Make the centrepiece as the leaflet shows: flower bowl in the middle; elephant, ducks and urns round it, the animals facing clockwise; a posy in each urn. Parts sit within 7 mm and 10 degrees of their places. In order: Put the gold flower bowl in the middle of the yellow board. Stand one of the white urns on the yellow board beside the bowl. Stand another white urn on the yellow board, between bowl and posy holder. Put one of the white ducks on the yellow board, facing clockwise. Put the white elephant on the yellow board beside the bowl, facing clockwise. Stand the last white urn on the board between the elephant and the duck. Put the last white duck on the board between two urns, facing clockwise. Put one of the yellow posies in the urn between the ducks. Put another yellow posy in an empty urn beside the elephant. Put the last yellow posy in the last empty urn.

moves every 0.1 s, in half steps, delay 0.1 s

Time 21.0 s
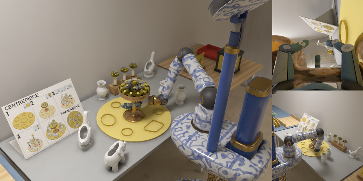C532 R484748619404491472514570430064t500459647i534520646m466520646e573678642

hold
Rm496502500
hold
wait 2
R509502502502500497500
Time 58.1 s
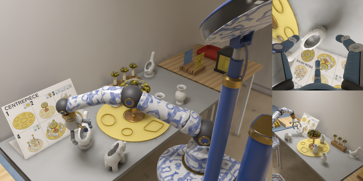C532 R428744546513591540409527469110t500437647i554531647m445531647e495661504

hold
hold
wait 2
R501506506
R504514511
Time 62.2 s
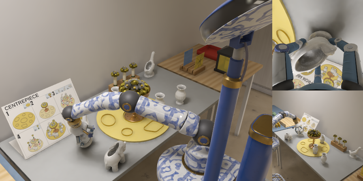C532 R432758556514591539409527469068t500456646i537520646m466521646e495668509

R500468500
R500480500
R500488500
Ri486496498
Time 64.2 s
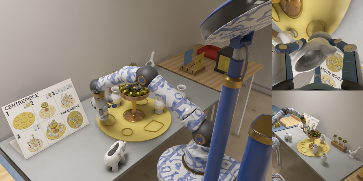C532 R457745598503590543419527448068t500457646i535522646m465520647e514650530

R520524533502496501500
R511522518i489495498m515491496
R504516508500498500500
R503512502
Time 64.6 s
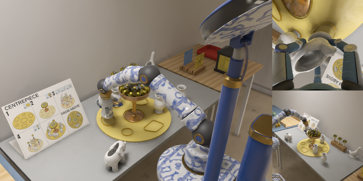C532 R461751605501590543421527445068t500457646i535522646m465521647e515653534

Rt499508499m516490495
hold
hold
Rt499508499i489496497m514490496
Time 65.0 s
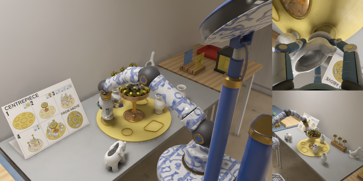C532 R461752605500590543421526445068t500457646i536521646m466521646e515653534

hold
hold
R501504498503498500500
R502512497501496498500
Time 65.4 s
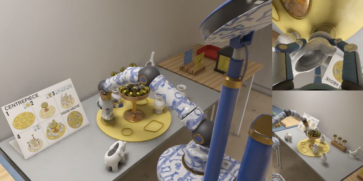C532 R461752605500590543421527445068t500457646i536521646m466521646e515653534

R501520496498496499500
R501526496498496499500
R502526497
R502522497
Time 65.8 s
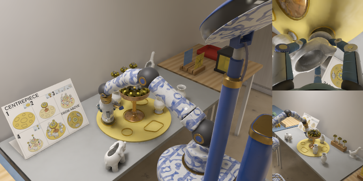C532 R461758604500591542423527442068t500457646i536521646m466521646e514656535

R501516498t499507499i489497498
R500510500
R500506500
R500504500t499506499i491498499m511492498
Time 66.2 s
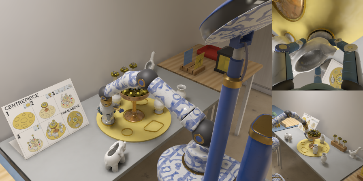C532 R461761604500591542423527442068t500457646i536521646m466521646e513658535

Rt500502500i497499500m504497500
R501500498t500499500i501500500m500501500
Rt500499500i501501500m499501500
Rt500498500i502501500
Rt500497500i502502500m498501500
Rt500494500i505503500m494503500
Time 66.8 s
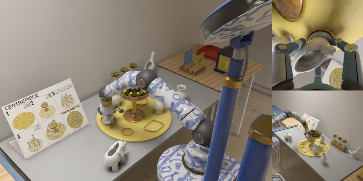C532 R461762604500590543423527442072t500454646i538522646m464522647e513658535

Rt500488500i510505500m487506499
Rt500485500i514507501m485508500
Rt500488500i513507500m487507500
hold
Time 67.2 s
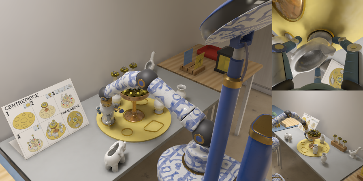C532 R461762604500590543423527442102t500439647i550529647m449530647e513658535

Rm496502500
Ri502501500
hold
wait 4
R501490496
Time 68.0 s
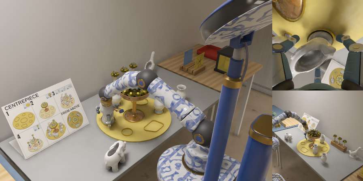C532 R461762604500590543423527442110t500437647i555532646m446532647e513658535

R500478490
R500462483
R500448477
R500436473
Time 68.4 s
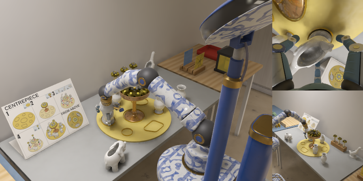C532 R462756601500590543423527442110t500437647i555532646m446532647e515651532

R500432473t500498500i502501500m498501500
R499432474498502503500t500495500i504502500m495502500
R495438474498504506500
R487450468496506512500m497502500
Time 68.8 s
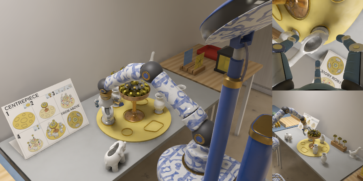C532 R461741596498591542422525443116t500434647i557533647m443533647e519641527

R476460459494508518500i501501500
R462470444490514527500
R449478429485520534500
R445488421475524536500
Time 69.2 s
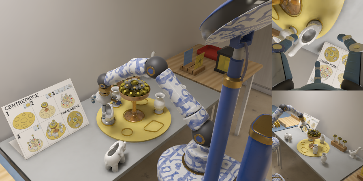C532 R454734585487592538414509449119t500432647i558534647m441534647e522635522

R447496417468526536500
R454500418462528531500
R464500415456528525500
R480498417455528516500
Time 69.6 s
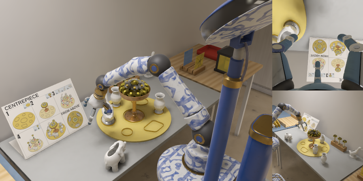C532 R443733567471593520407478470119t500432647i559534647m441534647e525633523

R494498418456528509500
R513498420457528500500
R531498423458530493500
R551500423461532485500
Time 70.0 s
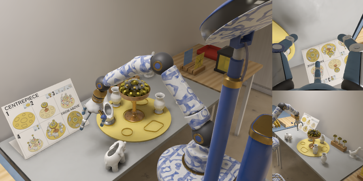C532 R443733549468595498405468500119t500432647i559534647m441534647e528630523

R568502423461534478500
R583508427468534473500
R592514434474532471500
R585522444483526472500
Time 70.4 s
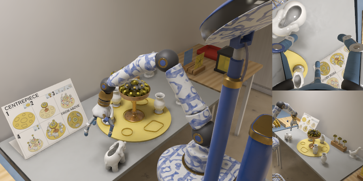C532 R459733532480596481406487530119t500432647i559534647m441534647e533625519

R569528459488520479500
R545530474494512485500
R525526484497508490500
R512522491499504494500
